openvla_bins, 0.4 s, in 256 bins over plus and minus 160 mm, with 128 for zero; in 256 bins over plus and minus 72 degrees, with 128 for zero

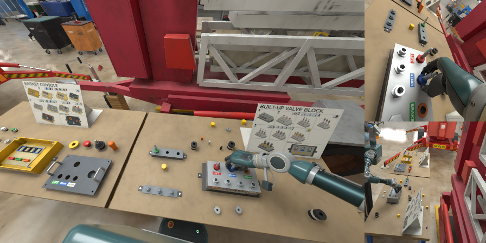R 252 231 608, -4 65 76, -83 -44 33, 19, tips 10 30 123, 24 65 126, 6 62 124, -10 43 55, -22 42 50. Base. Camera 699, 0 -65 -76

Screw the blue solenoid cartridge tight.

128 119 117 128 128 128 65 123 117 130 129 136 129 128 134 129 128 128 128 128 128 128 128 128 128
